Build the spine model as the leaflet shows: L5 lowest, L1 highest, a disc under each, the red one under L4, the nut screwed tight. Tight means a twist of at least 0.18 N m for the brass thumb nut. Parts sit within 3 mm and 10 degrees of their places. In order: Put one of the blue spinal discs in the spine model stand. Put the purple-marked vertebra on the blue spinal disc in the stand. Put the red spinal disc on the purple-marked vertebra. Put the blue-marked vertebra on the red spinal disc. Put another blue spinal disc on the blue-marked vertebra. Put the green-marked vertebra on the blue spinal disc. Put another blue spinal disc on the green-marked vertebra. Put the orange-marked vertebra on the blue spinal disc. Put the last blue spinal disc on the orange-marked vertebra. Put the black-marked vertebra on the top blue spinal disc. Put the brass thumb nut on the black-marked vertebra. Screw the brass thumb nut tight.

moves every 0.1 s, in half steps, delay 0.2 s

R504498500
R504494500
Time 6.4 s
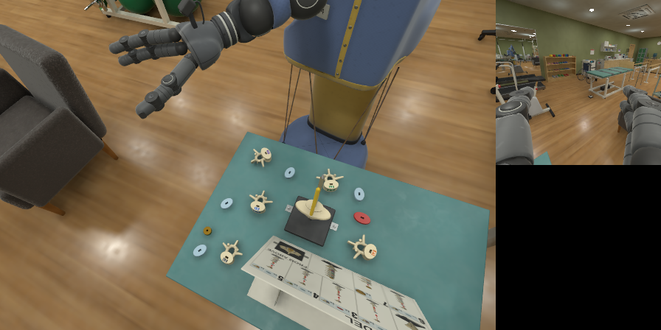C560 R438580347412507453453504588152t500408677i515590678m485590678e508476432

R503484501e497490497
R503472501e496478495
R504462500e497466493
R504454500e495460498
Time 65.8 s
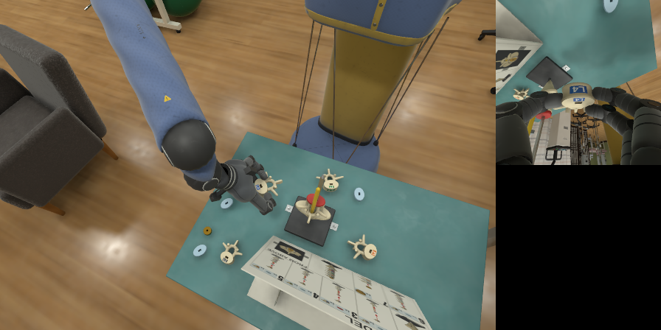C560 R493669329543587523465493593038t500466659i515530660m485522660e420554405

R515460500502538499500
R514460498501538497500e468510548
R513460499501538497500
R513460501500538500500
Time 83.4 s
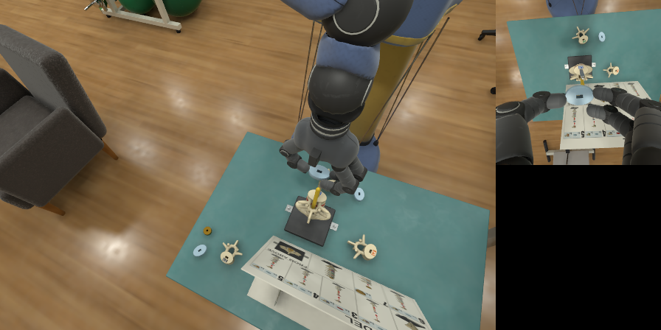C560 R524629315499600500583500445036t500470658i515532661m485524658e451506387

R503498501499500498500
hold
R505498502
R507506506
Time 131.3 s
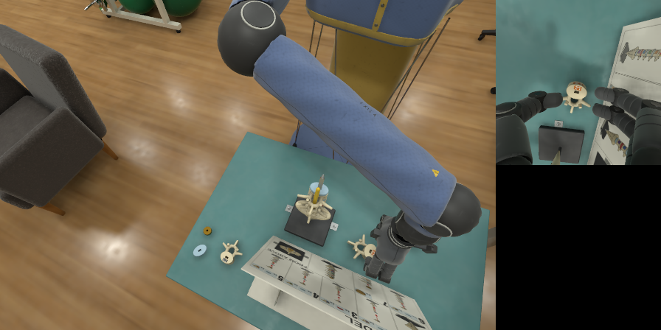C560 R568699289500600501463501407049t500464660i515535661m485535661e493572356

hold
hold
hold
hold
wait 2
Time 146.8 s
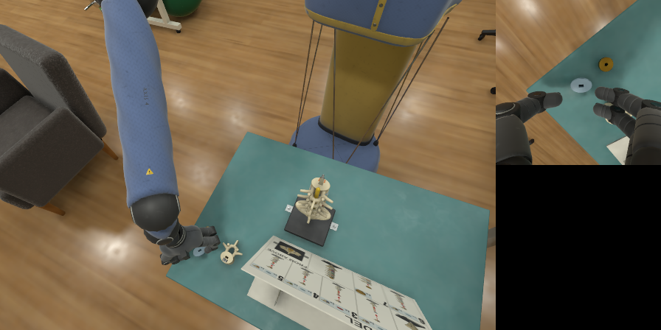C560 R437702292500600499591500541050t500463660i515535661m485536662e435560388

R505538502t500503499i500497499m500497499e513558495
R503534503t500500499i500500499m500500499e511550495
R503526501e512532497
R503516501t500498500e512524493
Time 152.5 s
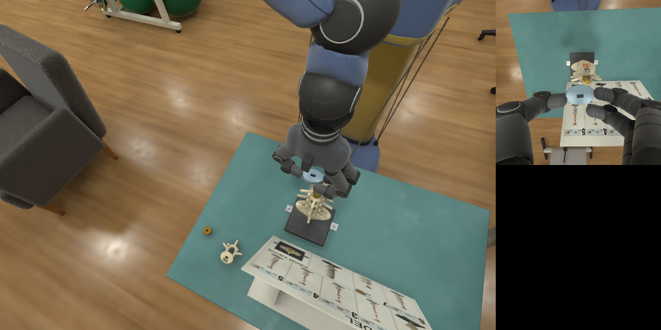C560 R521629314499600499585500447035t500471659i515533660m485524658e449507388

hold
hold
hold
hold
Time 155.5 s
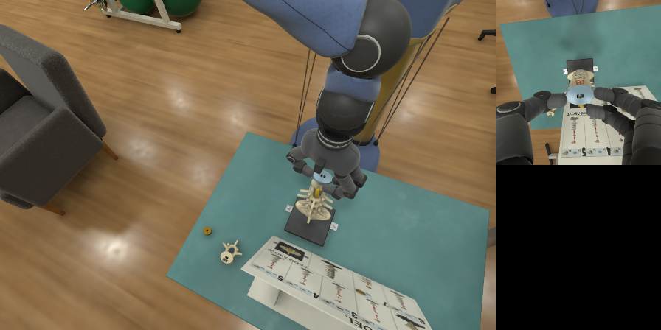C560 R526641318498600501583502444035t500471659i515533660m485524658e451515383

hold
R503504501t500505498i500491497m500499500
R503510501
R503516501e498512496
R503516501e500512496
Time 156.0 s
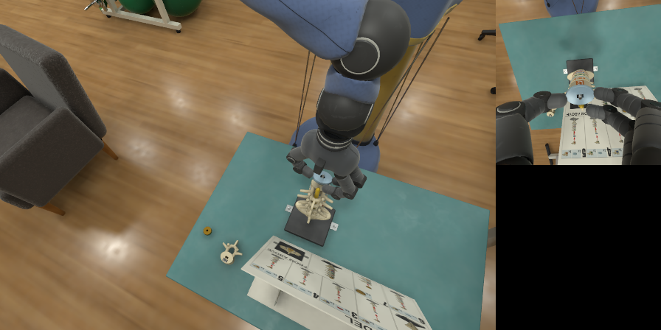C560 R526642318498600501583502444035t500471659i515533660m485523658e451516383

R503516501e498512496
R503518501e498514496
R503516501
R503512501
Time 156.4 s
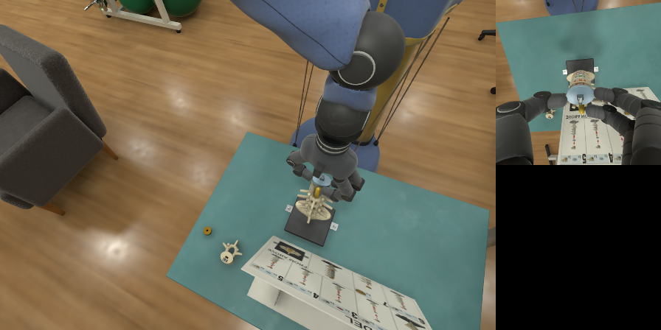C560 R526646318498600501582502444035t500471659i515533660m485523658e451518382

R503506501
hold
hold
Rt500504499i500493498
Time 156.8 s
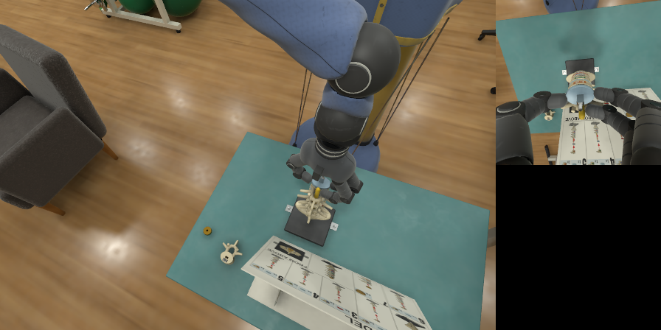C560 R526649318498600501583502444034t500471659i515533660m485523658e451519381

Rt500501500i500498500
Rt500499500i500501500m500501500
R503498501500500500500t500498499i500502501m500502500
R504488505t500497500i500503504m500504500
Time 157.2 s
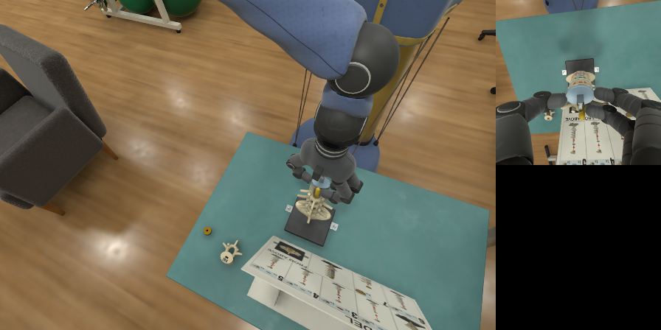C560 R526649318498600501582502444035t500470659i515533660m485523658e451519382

R507476510t500495500i500504506m500505500
R514466522t500495501i500504507m500509502
R522462536i500500501m500508502
R528466560500498500500i500496495m500506502e490476517
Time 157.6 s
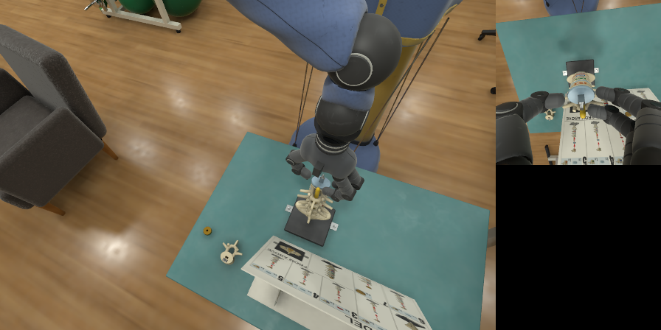C560 R527646320498600501583502444044t500466659i515538665m485527658e450518382

R526476578500492500500m500503501e486482519
R505488578502480499500e472488527
R480498570502470499500e463492535
R460506554502464499500e456496540
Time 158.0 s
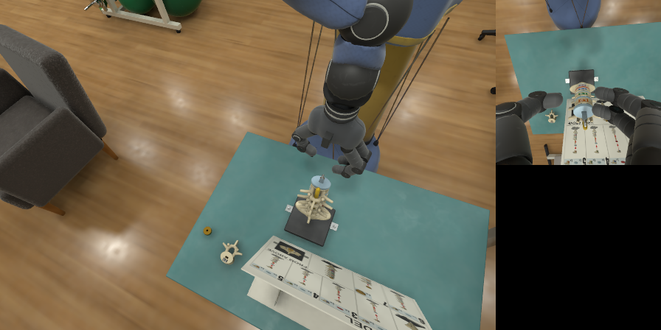C560 R531640334498600500585502447048t500464660i515535661m485534660e448513386

R453508542502462499500e457498542
R449510534502462499500e457500542
R449510534502462499500e458500544
R449508534502462499500
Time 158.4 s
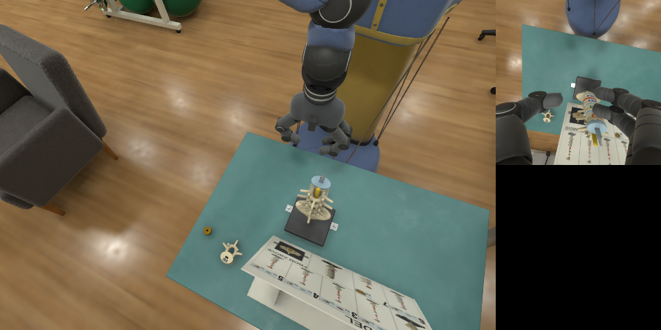C560 R522641344498600500596501472048t500464660i515535661m485534660e440511394

R449510534501462502500
R449508533501462502500
R449508534500464500500
R451510532500464500500e462502549
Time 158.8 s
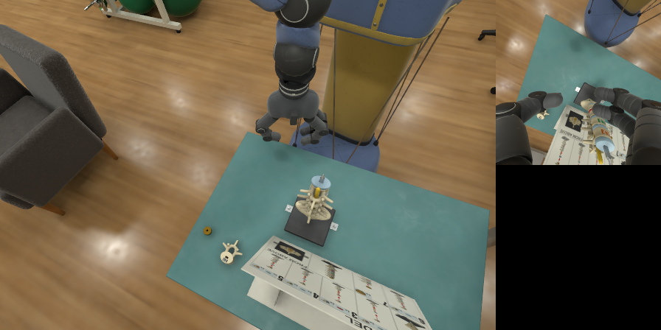C560 R510644352498600500600502500048t500464660i515535661m485534660e431511404

R453510527500462500500e469500544
R457510521500462500500
R458512518500462500500
R460514513501464502500
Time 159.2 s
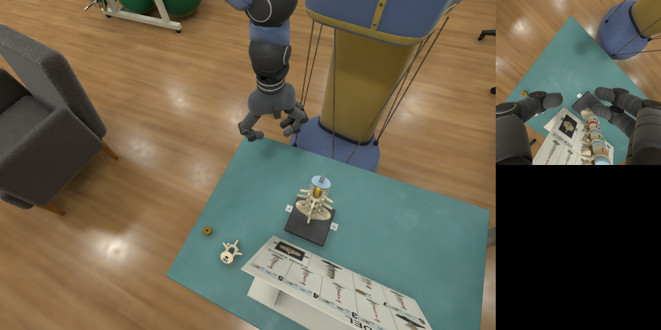C560 R499646357499600499596501528048t500464660i515535661m485534660e423510414

R461512506501464502500
R463514500500462500500e484504524
R466514497500462500500
R469514494500462500500
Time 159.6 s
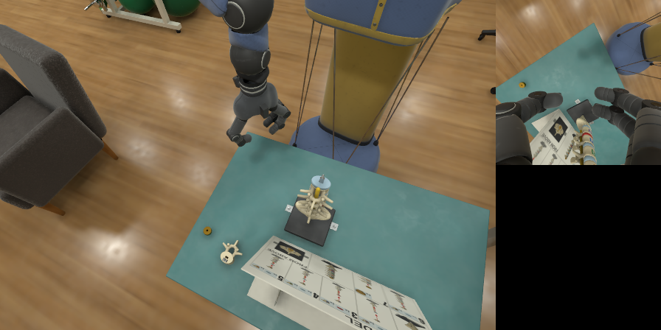C560 R490650360499600500584501554048t500464660i515535661m485534660e418512421

R473514492500466500500
R484508494500478500500
R497502497
hold
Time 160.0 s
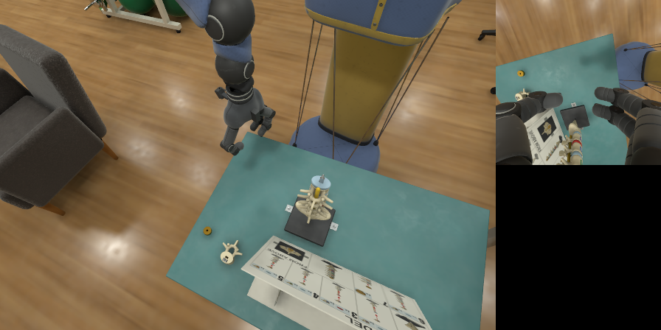C560 R483653358500600500568500574048t500464660i515535661m485534660e416513424

hold
hold
hold
R491506493501484502500
R478514483500470500500
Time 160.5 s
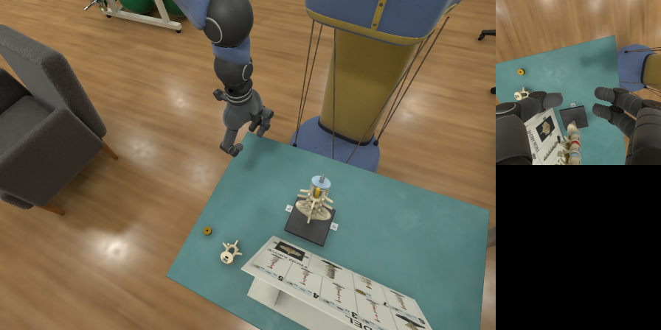C560 R483653358500600500566501575048t500464660i515535661m485534660e416513424

R475518476500464500500e497508499
R476516473500462500500e503504492
R479516470500462500500e504506490
R480518469498462501500
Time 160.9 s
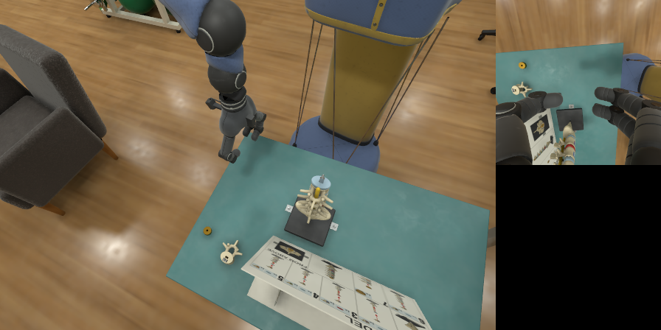C560 R479656355500600500552500585048t500464660i515535661m485534660e416514423

R481520465498462501500
R480520463500462500500
R483520459500462500500
R486520456498462501500
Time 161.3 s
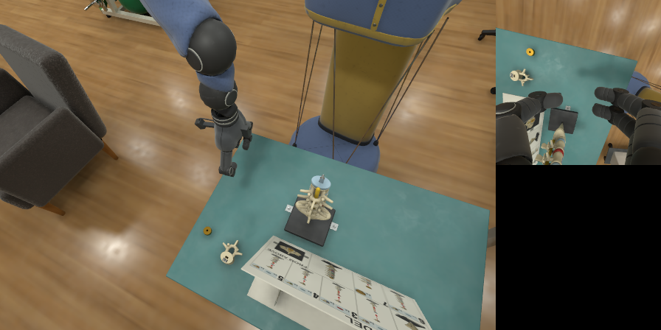C560 R474661348500600500526500597048t500464660i515535661m485534660e417515420

R487520453498464501500e506536473
R488522451498464501500e502544475
R487522449498462501500e511534469
R490522446498462501500e521520463
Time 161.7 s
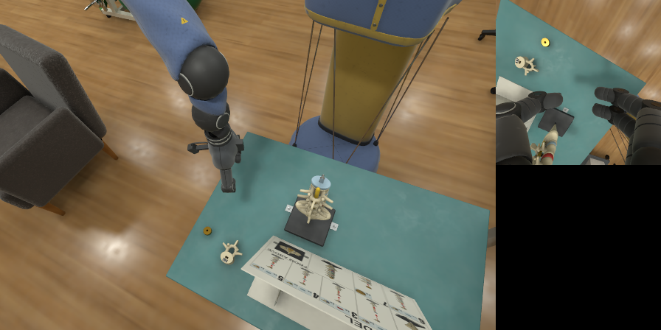C560 R470666338500600500497500600048t500464660i515535661m485534660e420519414

R491522443498462501500
R491522443500464500500
R491522443500464500500e517540464
R489522444498462501500e515546468
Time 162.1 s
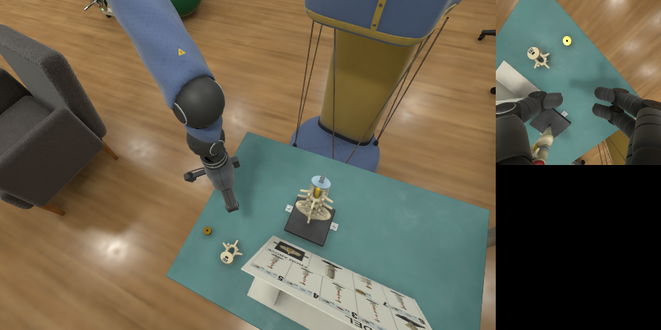C560 R467671326500600500469500595048t500464660i515535661m485534660e424524406

R489522444498462501500e518544466
R489520444498462501500e515550470
R491522443498462501500e524542464
R491524443498464501500e534530457
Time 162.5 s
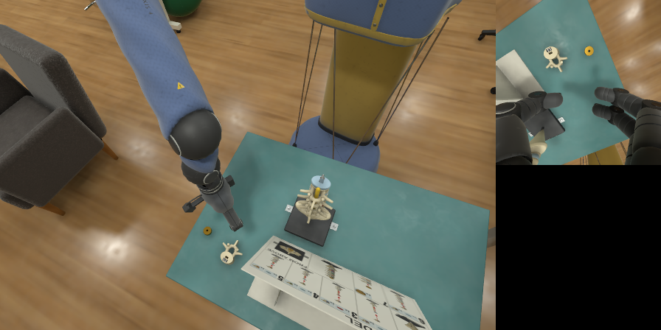C560 R464676314500600501444500583048t500464660i515535661m485534660e428531399

R493522442499464503500e535530459
R491524443499462503500e530546463
R489528444498462501500e534546462
R490536446498464501500e533552464
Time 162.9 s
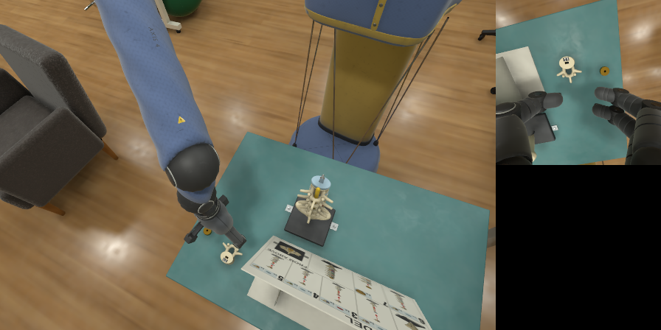C560 R462682301500600501423499564048t500464660i515535661m485534660e435538391

R492546449498466501500e531566465
R494556459498472501500
R496550476499484503500
R501534493
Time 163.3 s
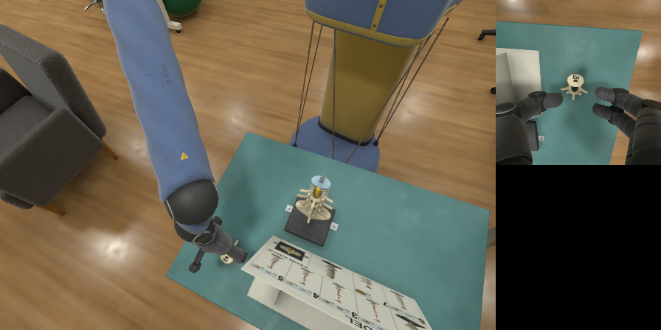C560 R459690289500600501409500541048t500464660i515535661m485534660e442549383

R503514501
hold
hold
hold
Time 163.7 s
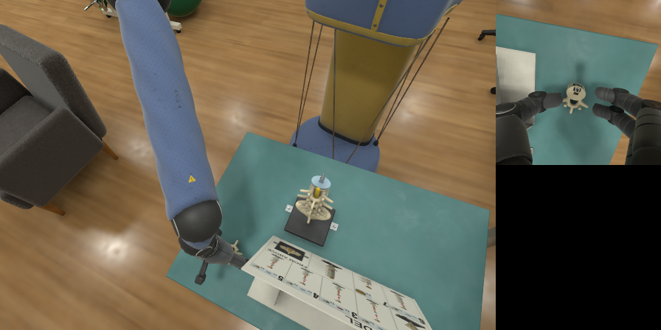C560 R459698286500600501406499534048t500464660i515535661m485534660e445555380

hold
R504508500
R507520501499498498500
R510534502
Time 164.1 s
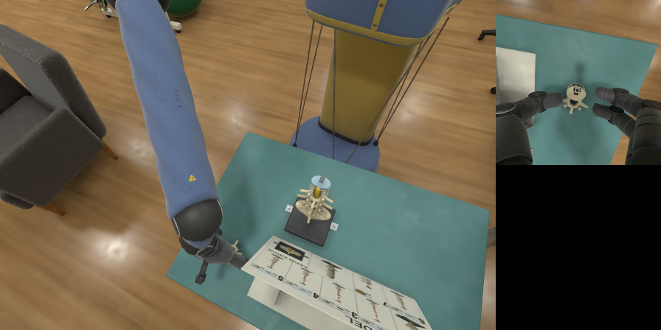C560 R459699286499600500406499534048t500464660i515535661m485534660e445555380

R510542502
R508542503
R504538500e508552499
R503530501e504552500
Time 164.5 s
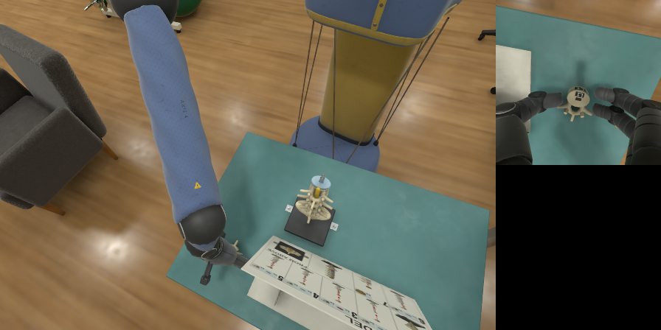C560 R460707286500600500406500533048t500464660i515535661m485534660e447560379

R501520502e503540503
R501506502
hold
hold
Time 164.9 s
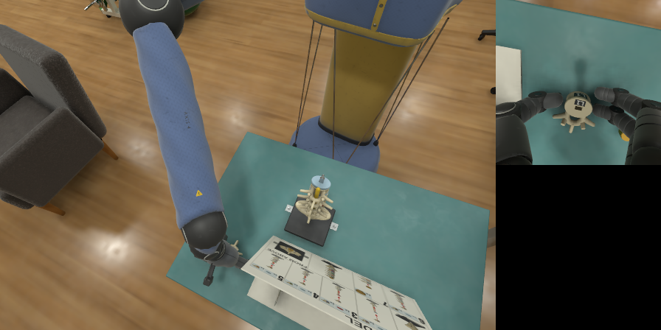C560 R460713286500600500406500534048t500464660i515535661m485534660e447568379

hold
R503498501500498500500t500504499i500496499m500496500
Rt500512499i500489499m500489500
R503498501t500511499i500489499m500488499
Rt500506500i500495500m500494500
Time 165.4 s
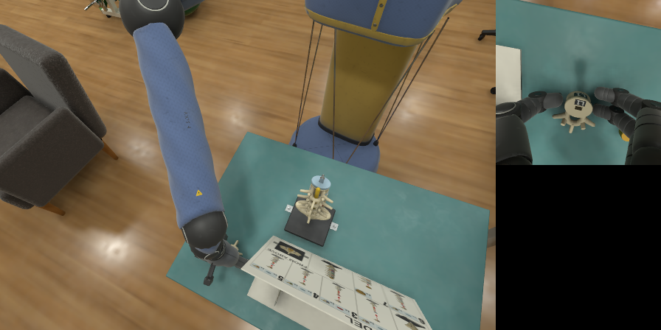C560 R460713286500600500406500533047t500464659i515534661m485534660e447569380

Rt500499499m500498499
Rt500502498i500499499m500495498
Rt500506496i500496498m500492496
Rt500510496i500494497m500491496
hold
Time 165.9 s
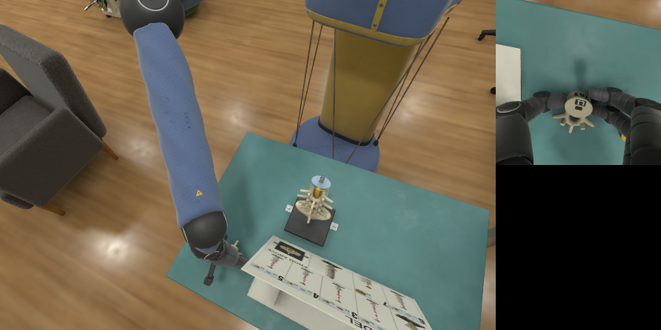C560 R460713286500600500405500533035t500470659i515525660m485529661e447569380

Rt500509497i500496499m500489496
R503488501
R503478501m500488496
R502458499
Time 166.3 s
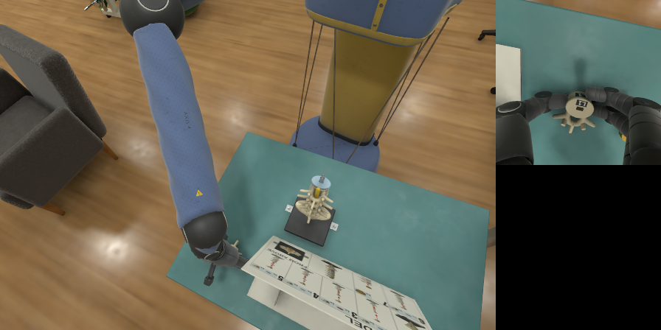C560 R460713286500600500405500533029t500473658i515520658m485529661e447569380

R502444499
R502446499
R501460502
R501476502
